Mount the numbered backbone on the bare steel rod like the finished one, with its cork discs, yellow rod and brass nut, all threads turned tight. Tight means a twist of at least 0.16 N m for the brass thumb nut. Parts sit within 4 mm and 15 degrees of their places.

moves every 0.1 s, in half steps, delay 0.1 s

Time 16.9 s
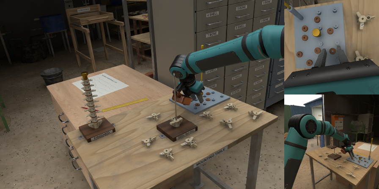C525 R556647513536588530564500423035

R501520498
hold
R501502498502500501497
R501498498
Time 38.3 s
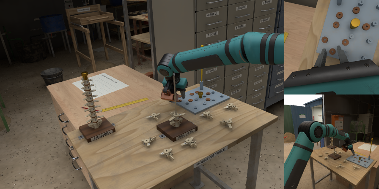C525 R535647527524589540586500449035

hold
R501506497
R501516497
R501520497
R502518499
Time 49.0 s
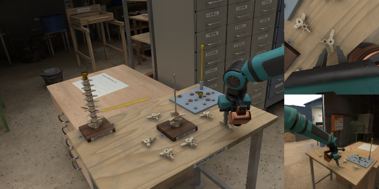C525 R578648460501597523600500494030

R502532498
R500530500500498500500
R500520500
R500510500500498500470
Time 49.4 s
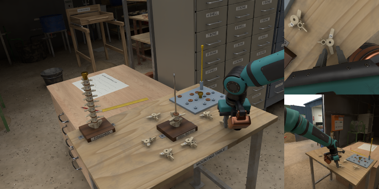C525 R578653460501597523600500495030

R502500498500500500500
hold
hold
R500494498
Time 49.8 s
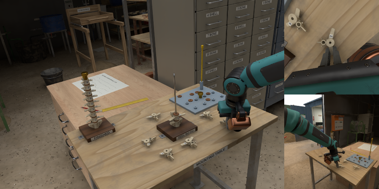C525 R578654460501597522600500495011

R498474500
R494448500500502500500
R480414497500508500500
R462390496500516500500
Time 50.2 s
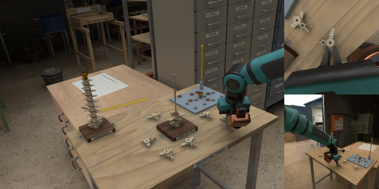C525 R577649460501597522600500494011

R439376494500522500500
R425374495500528500500
R415376495500532500500
R410378496500534500500
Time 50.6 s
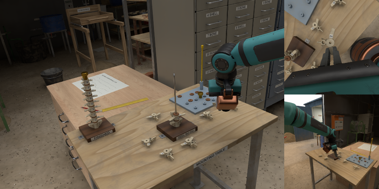C525 R567628460504597522598500480011

R410378492500534500500
R413378487500534500500
R408382489500534500500
R400390497500536500500
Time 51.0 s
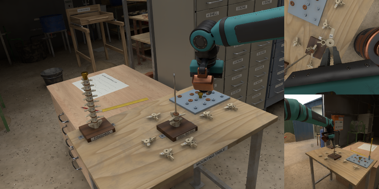C525 R551607458509597520592500461011

R389404507500538500500
R381420515500538500500
R388438519500534500500
R401454519501530502500
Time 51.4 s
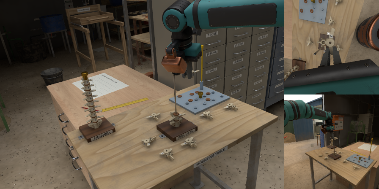C525 R532591460513597518581499441011

R427470516501522502500
R449484511501516502500
R471494507
R489496502500504500500
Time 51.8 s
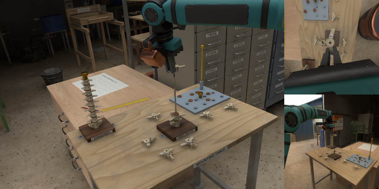C525 R520586462515597516573500431011

R499498501
hold
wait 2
R501502499503500497500
R501506499506500494500
